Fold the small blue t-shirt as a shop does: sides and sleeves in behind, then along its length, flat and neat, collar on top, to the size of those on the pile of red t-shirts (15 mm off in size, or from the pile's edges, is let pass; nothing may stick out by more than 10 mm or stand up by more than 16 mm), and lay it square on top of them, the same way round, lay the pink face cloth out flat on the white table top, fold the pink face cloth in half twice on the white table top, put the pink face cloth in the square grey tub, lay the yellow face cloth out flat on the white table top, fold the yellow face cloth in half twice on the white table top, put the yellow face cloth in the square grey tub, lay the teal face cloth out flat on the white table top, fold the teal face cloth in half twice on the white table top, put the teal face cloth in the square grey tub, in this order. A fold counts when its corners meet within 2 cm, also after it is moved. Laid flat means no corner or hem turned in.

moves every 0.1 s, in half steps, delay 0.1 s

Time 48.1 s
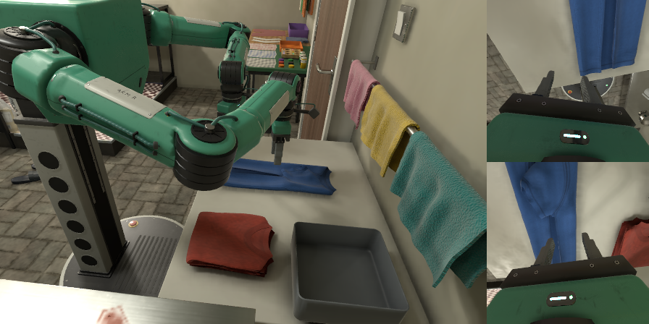C534 R529619432500600494502494400057e484567351 L493623473500600500451500413054e493558567

R450482454502490500500 L522492545500534500500e476478539
R450482454502490502506 L522492545500534500506e474482541
R452484458502490502500 L522494545500532500500e475484533
R454486458502490502505 L522494543500530500505e475490531
R454486460502490500500 L520494541502528500500e477492529
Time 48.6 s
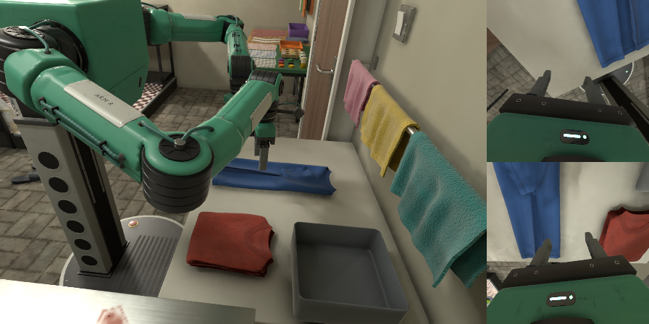C534 R515614419500600497513497401068e476566336 L500622487500600500425500434067e486553578

R458486464502490500500 L516494539502526500500e479492525
R463486468502492502500 L516492535500524498500e479490523
R467488469502494502507 L513494531500522500508e483490519
R471490473502494500500 L513496525500518500500
R477492479502494500500 L509496520500514500500
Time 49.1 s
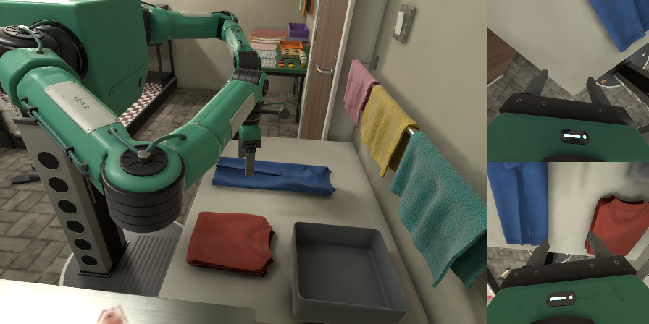C534 R504611410500600499521499402080e468564325 L505621497500600500412500453080e480550585

R485494489 L505496512500508500500
hold
hold
hold
hold
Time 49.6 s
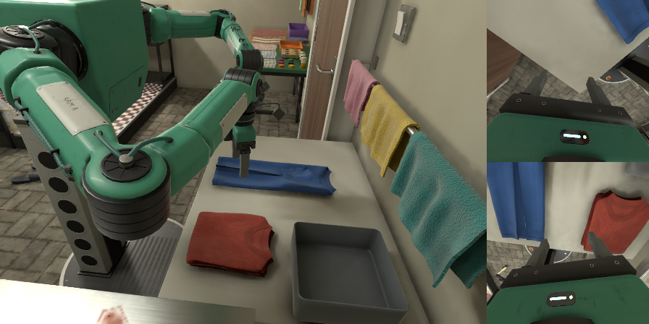C534 R501610407500600500524500403080e465563321 L507620499499600500409499459080e479550587

R494500504502502502500
R491500512506504504500
R485502523512506507500
R479502531519510511500e498506500
R476500541523514515500e500500500
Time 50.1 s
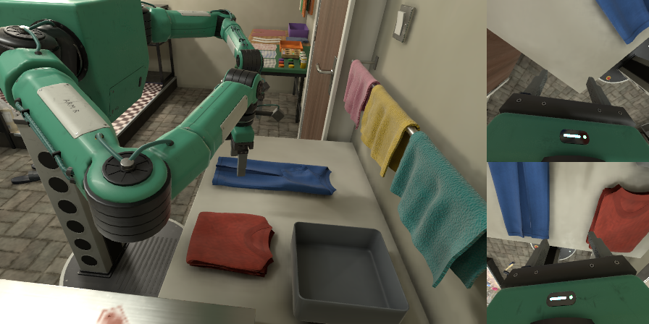C534 R499610410496600507520507402080e465565322 L507620499499600500409499459080e479550587

R472494549527518519500e500500500
R467490560531524525500e498506500
R465484566535528530500e496508498
R465474572538532534500e496508498
R467464576540538540500e496508498
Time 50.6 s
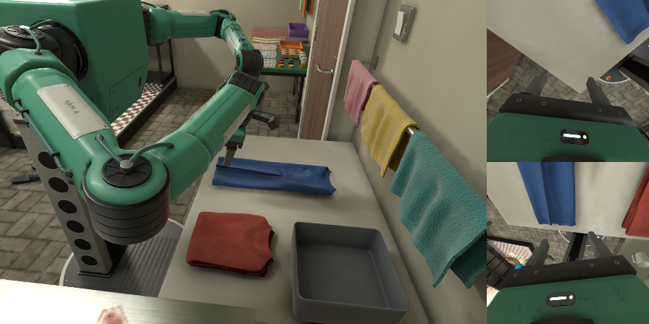C534 R493609423481593532499532405080e464565321 L507620499499600500409499459080e479550587

R472450579542542546500e496508498
R482438579544548554500e494510498
R494426578545552560500e494512498
R511418572543556568500e494514498
R531412563541560574500e494512498
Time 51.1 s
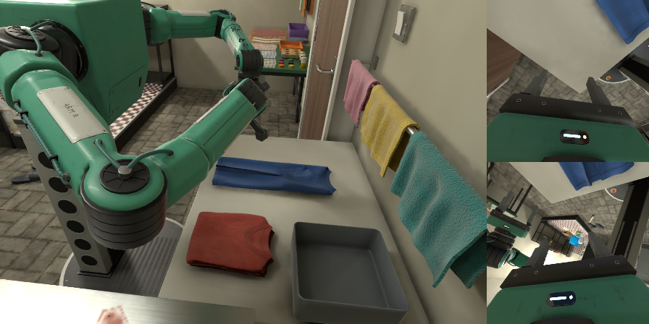C534 R487593446468556576440550438080e463567321 L506620499499600500409499459080e479550587

R552410550542562580500e492512496
R572416535540564586500e490514496
R593426520538564594500e492516498
R610438505536566596500e494512498
R620458491534566599500e496510500
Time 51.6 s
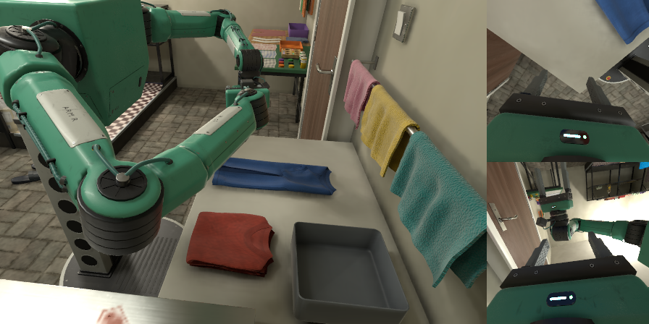C534 R503573456491511599400503491080e462569320 L506620499500600500409499459080e479550587

R627480474535566601500e498506500
R625502464531564601500
R616520461526562597500
R600530459520560591500e516484509
R580548456514558587500
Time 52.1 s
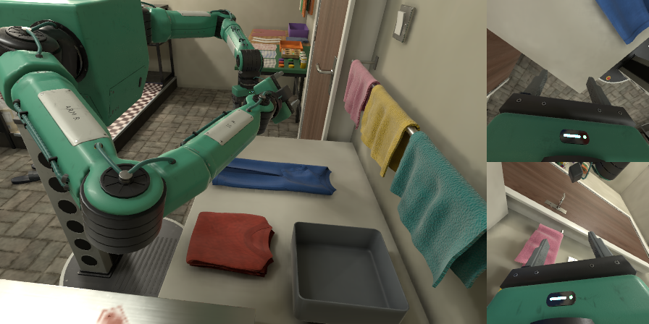C534 R537571449550502586453417530080e462568321 L507620499499600500409499459080e479550587

R558564453510556586500
R536574450506556584500
R512580447502552582500e519474513
R490582446498550578500
R472580447493546574500
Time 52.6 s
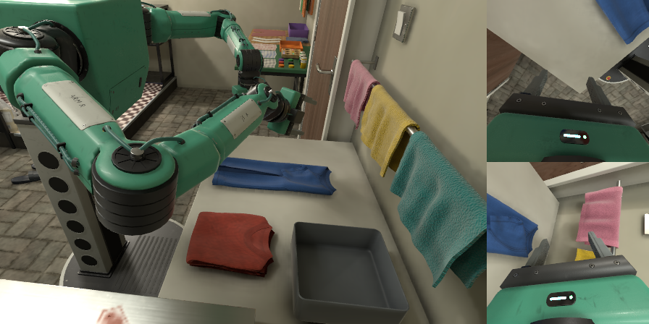C534 R549587437569541559531409528080e466562323 L507620499499600500409499459080e479550587

R456572450489542571500
R444560450485540567500e517472511
R434550453483536561500e517474513
R430538455482532555500e512472507
R426530457482528551500
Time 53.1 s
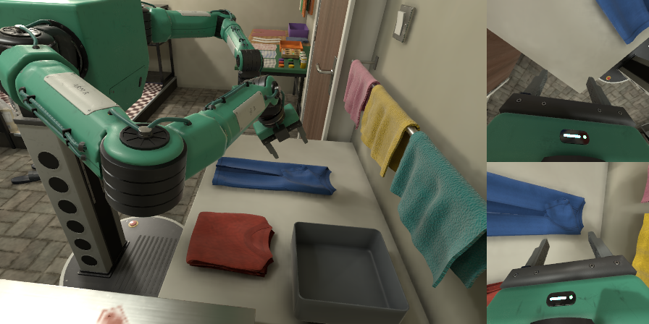C534 R537605424547583530585449511080e470556325 L507620499499600500409499459080e479550587

R430518461482524545500
R434510467482520541500
R443504471484516535500
R449500474485514529500
R457496480487510523500
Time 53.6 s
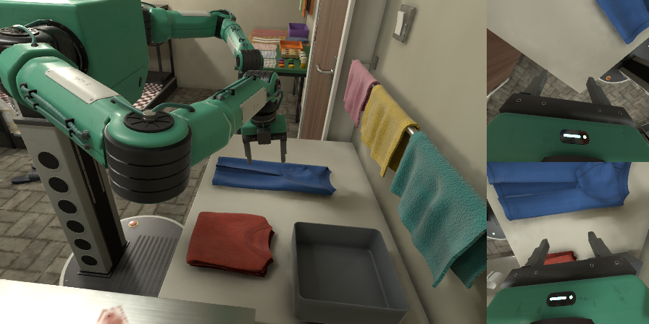C534 R518611414512599507599489494080e472552326 L507620499499600500409499459080e479550587

R467496485491508516500
R477496489493506512500
R488498493
hold
hold
